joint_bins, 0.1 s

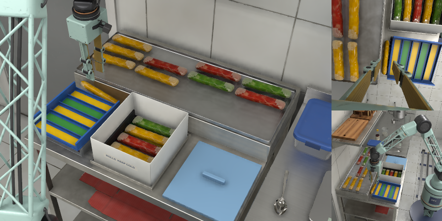R joints 68 26 103 0 50 -66, 302 -672 164, 1 -2 -100, 4 100 -2, 43. Torso joints 15. Base. Camera -560 349 1209, 35 -63 -69, -88 -48 0

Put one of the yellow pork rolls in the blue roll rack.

128 126 132 128 126 128 49 128 128 128 128
